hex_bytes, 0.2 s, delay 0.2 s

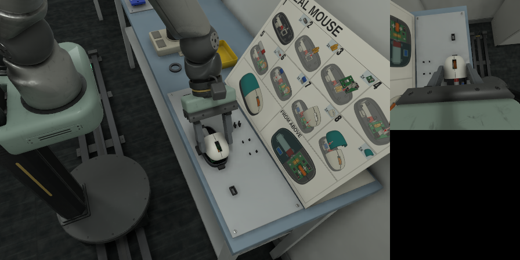R 52 510 342, 18 86 -48, -93 0 -36, 55. Camera 558, 1 80 59, 100 -1 0

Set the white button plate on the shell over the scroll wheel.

7F9803814800800800893
